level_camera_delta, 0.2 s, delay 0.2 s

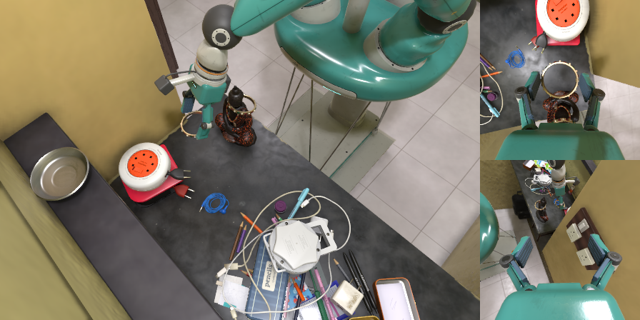R -170 351 785, 11 51 -85, -87 -37 -33, 96. L -137 603 408, -37 91 -20, -48 0 88, 70. Camera 748, -5 89 45, 100 6 0

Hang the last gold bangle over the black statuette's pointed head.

R500500500500500500500 L556438535501516498490
